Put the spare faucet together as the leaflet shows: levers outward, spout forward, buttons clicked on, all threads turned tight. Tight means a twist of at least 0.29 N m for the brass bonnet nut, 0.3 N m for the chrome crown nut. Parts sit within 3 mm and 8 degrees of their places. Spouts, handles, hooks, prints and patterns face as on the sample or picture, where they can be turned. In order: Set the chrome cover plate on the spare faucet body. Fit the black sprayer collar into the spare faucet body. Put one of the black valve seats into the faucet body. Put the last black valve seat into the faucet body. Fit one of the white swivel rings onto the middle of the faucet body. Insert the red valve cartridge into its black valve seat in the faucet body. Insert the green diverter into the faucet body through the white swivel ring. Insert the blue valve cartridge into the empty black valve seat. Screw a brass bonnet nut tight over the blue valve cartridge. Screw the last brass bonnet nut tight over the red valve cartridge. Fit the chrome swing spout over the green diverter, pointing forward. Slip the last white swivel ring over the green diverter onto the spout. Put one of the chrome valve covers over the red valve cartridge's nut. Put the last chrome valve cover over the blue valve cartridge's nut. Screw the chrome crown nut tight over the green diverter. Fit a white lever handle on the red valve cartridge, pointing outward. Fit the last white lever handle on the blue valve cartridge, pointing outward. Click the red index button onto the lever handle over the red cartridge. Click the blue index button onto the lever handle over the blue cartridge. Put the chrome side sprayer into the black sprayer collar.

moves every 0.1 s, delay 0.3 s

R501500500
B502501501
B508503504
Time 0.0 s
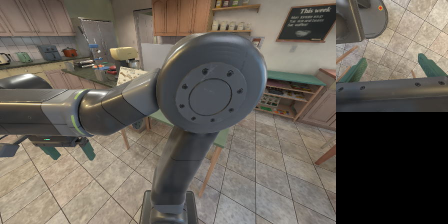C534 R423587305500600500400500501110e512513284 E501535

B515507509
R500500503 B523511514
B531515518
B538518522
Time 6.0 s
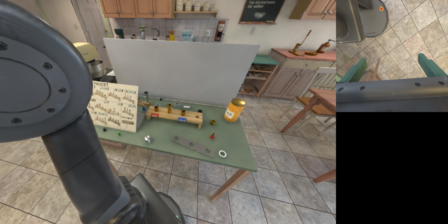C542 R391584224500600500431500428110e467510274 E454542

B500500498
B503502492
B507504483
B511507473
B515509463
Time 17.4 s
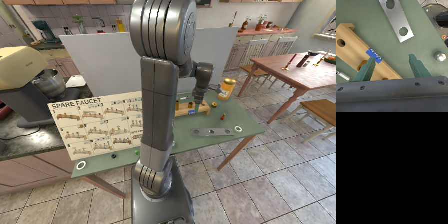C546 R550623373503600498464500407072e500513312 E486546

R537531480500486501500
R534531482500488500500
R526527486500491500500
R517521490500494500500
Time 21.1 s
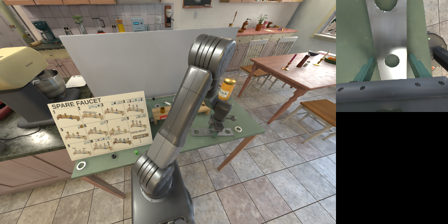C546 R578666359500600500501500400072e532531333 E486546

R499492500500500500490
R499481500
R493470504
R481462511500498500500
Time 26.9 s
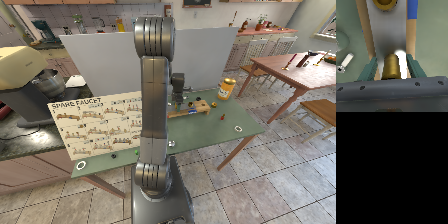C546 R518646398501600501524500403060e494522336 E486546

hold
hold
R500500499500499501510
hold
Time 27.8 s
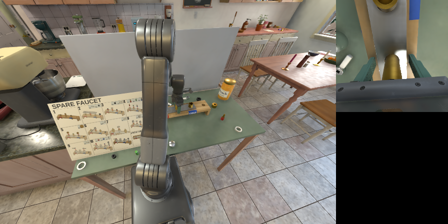C546 R518647398501600501524500403070e494522337 E486546

R500453499
R507454505
R519467515
R530486525
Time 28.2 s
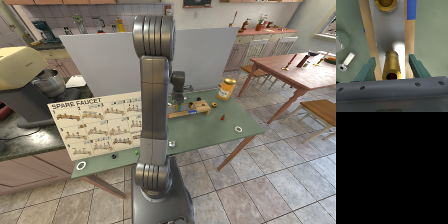C546 R518640398501600501524500403070e494520332 E486546

R537502531
R539512533
R539515534500500500500
R539516533
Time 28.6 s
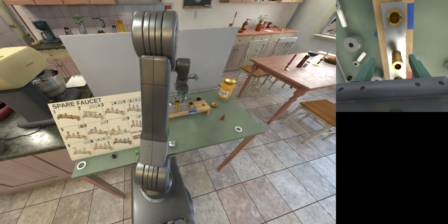C546 R526626404501600501524501403070e496519330 E486546

R539517532
R538518532
R538518532
R537518531
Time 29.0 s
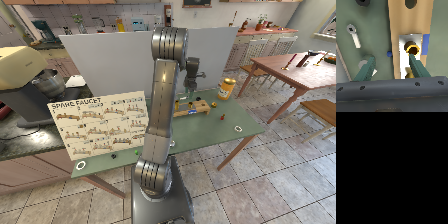C546 R542632419500600500524500403070e505529346 E486546

R535519530
R530519525500500500500
R522518518
R513513511501500500500
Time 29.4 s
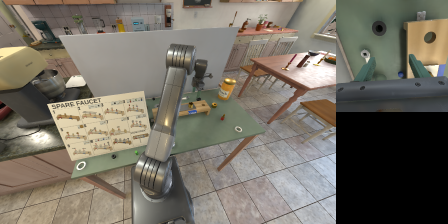C546 R557639431500600500524500403070e515544360 E486546

R505507504
R501503500
hold
hold
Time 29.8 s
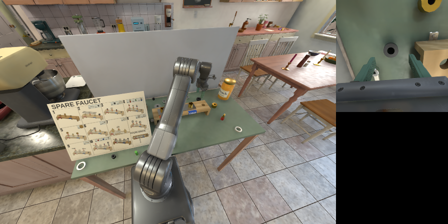C546 R569648442500600500524500403070e522558368 E486546

hold
hold
R499498499
R498498499
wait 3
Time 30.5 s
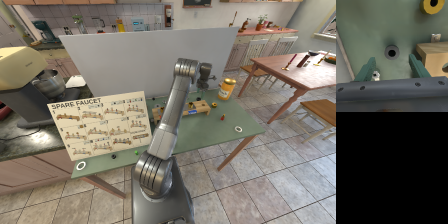C546 R570649442500600500524500403070e522559368 E486546

R499505498500500500482
R500511498
R500516499
R500518499
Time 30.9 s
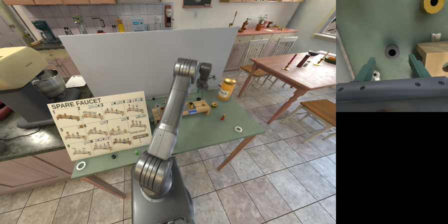C546 R569649442500600500524500403070e522559368 E486546

R499517498
R499513498
R499508499
R499506499
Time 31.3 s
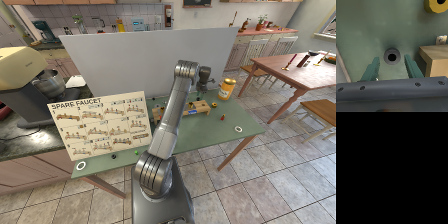C546 R569656442500600500524500403052e523561370 E486546

hold
hold
hold
R499499499500500500460
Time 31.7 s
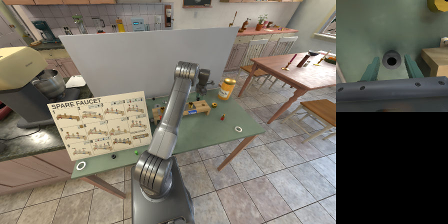C546 R569660442500600500524500403052e523563371 E486546

R499499499500500500460
R499499499500500500460
hold
R500499499500500500460
R500499499500500500490
R499492498500500500490
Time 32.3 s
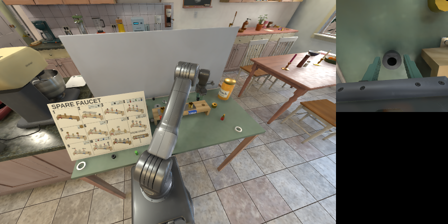C546 R569660442500600500524500403040e523563371 E486546

R499480498500500500490
R499465493
R500454485
R500454473
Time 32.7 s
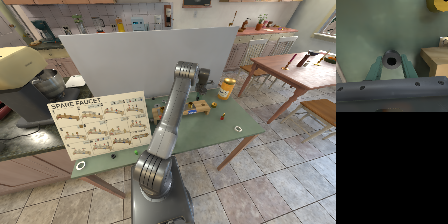C546 R569658442500600500524500403039e523563371 E486546

R500462461
R500472453
R501481450
R500491454
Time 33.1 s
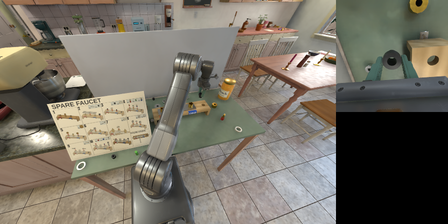C546 R570641434500600500524500403039e521552363 E486546

R500499464
R500503477
R499504489
R499503496
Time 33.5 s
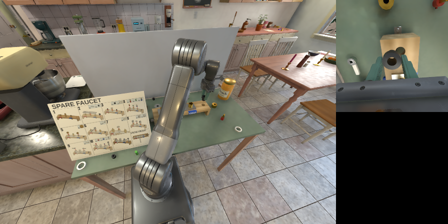C546 R570635415500600500524500403039e519536349 E486546

hold
hold
hold
R499506498
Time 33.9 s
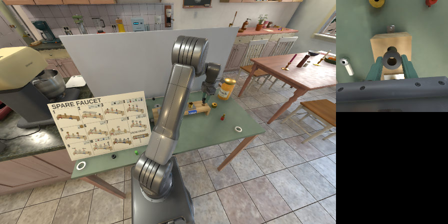C546 R570636411500600500524500403039e519534346 E486546

R500513498
R500513499
R500508499
R499503499501500499500
R499501499
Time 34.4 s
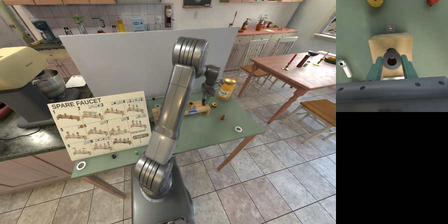C546 R570640411500600500524500403039e520535347 E486546

R499500499
R499501499
R499501499
R499501498
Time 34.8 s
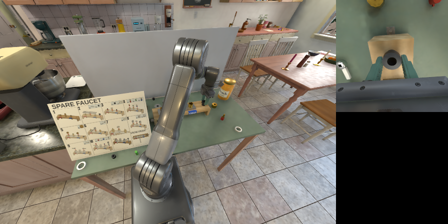C546 R570642411500600501524500403039e520536348 E486546

hold
hold
hold
R500503499
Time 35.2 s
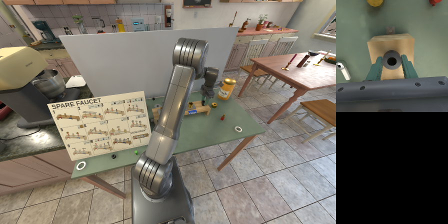C546 R570643411500600500524500403039e520536348 E486546

R499507499
R499508499
R499507499
R499505499
R499503499
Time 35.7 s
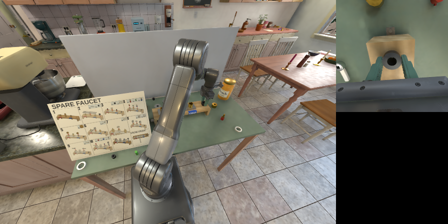C546 R570645411500600500524500403039e521536349 E486546

R500501499
hold
hold
hold
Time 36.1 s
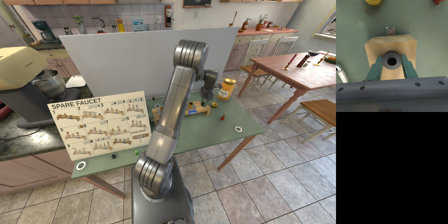C546 R570647411500600500524500403039e521538350 E486546

R499500499500500500511
hold
hold
hold
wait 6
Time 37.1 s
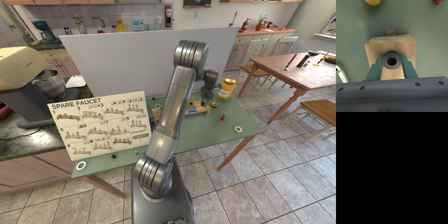C546 R570647411500600500524500403039e521538350 E486546

R498492497
R497481495
R489476486
R476480472
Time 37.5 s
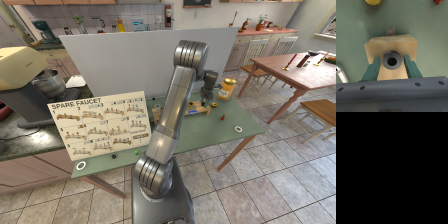C546 R570647411500600500524500403050e521538350 E486546

R467488461
R464494458
R464498457
R464500457
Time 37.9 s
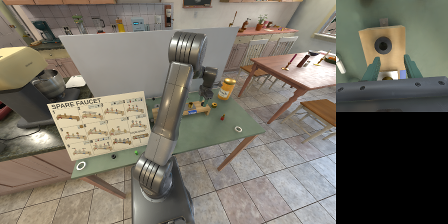C546 R563639402500600500524500403050e517531343 E486546

R464500457
R464501457
R464501457
R464501458
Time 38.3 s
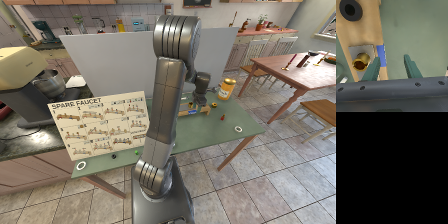C546 R548639385500600501524500403050e508520329 E486546

R463502458
R463502459
R461502461
R459502463
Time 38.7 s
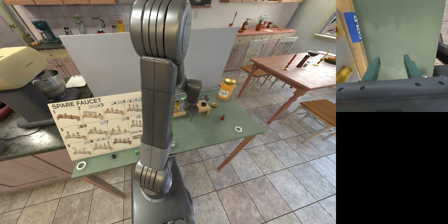C546 R533639367501600501524500403050e499513316 E486546

R457502465
R456501467
R454501470
R452502474
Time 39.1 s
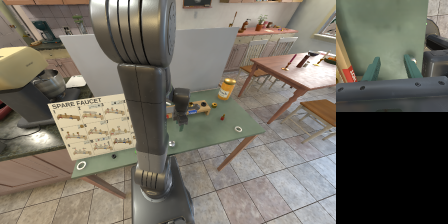C546 R517640350501600501524500403050e491509301 E486546

R450502477
R449502480
R448502482
R446502485
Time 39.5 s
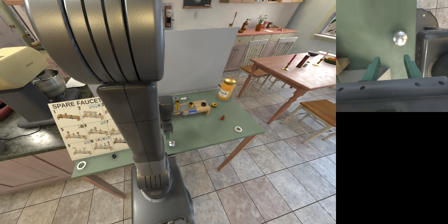C546 R497641338501600501524500403050e488508285 E486546

R445502486
R445502487
R445501487
R444501486
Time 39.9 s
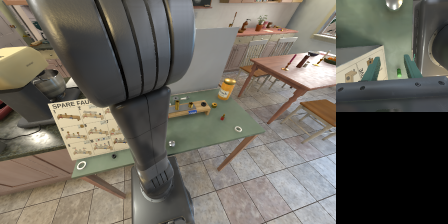C546 R475642330502600501524500403050e492508279 E486546

R445502486
R445503486
R446504487
R447506487
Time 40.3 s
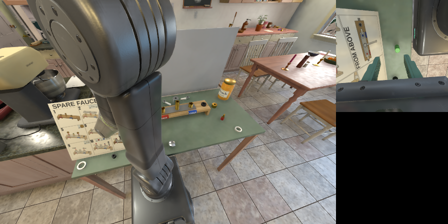C546 R452643324501600501524501403050e488508284 E486546

R454508489
R465510492
R478509495
R489506498
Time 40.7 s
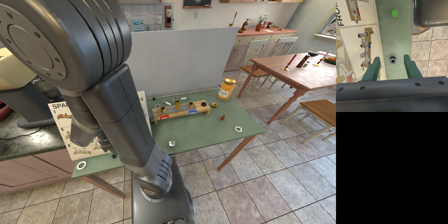C546 R431645318501600501524501403050e474509289 E486546

R496503500
hold
hold
hold
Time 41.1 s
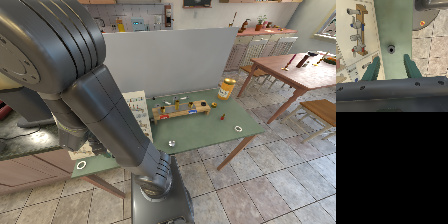C546 R423648316501600501524500403050e464511290 E486546

hold
hold
R502500501
R502501501
R502501501
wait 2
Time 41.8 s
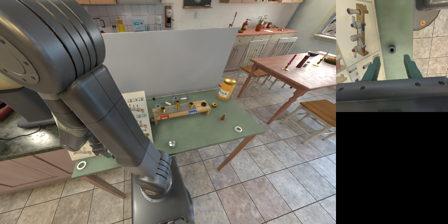C546 R423649317501600500524500403050e463511290 E486546

R501506500500500500485
R501515500
R500523500
R500527500499500501500
R501523500
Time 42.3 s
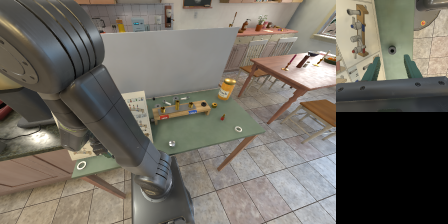C546 R423650317501600500524500403050e462512291 E486546

R502516500
R501509500
R501506500
hold
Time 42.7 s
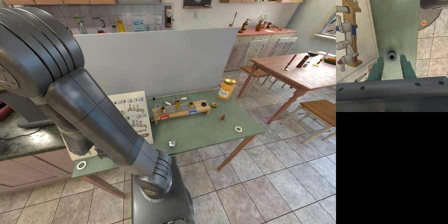C546 R423660317500600500524500403035e450516294 E486546

R501501500
hold
hold
R501499500500499500465
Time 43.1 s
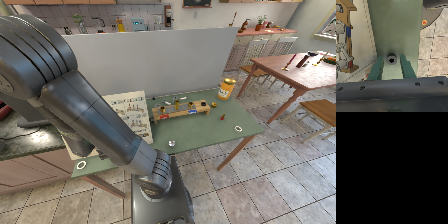C546 R423663317500600500524500403035e445518295 E486546

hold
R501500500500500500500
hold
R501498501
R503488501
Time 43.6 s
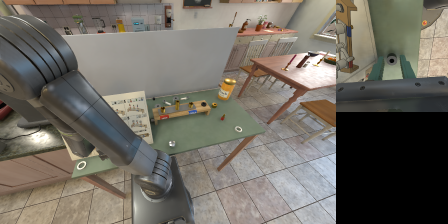C546 R423663317500600500525500403022e445518295 E486546

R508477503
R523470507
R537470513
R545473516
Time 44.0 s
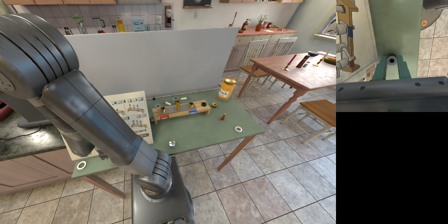C546 R424662317500600500525500403021e448517294 E486546

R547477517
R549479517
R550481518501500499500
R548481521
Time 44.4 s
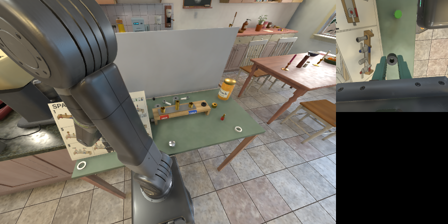C546 R434651321499600499525500403022e470510291 E486546

R546481524
R543480529
R540480533
R536479538
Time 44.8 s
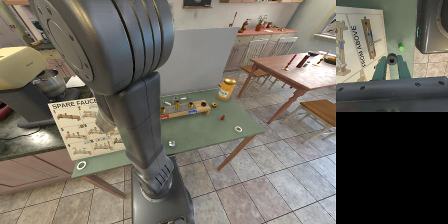C546 R457641329499600500525500403021e489508284 E486546

R532479542
R527480545
R522481548
R518482550
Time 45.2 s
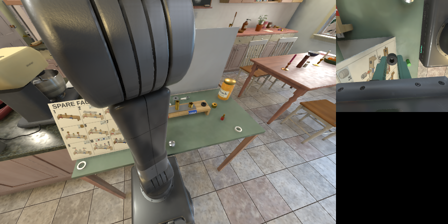C546 R474632343499600500525500403021e491508279 E486546

R515483551
R513486552
R513492552
R512505549
